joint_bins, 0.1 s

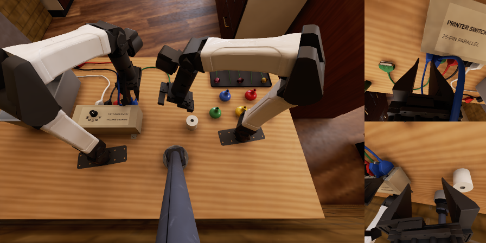R joints 57 -4 114 58 70 -108, 219 -20 904, -17 36 -92, -24 -92 -32, 75. L joints 36 5 103 72 89 27, 253 135 903, -2 0 -100, 14 99 0, 29. Camera -102 -9 1421, 39 -6 -92, -16 -99 0

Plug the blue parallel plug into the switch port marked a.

127 126 129 129 128 127 255 138 124 125 137 128 138 98
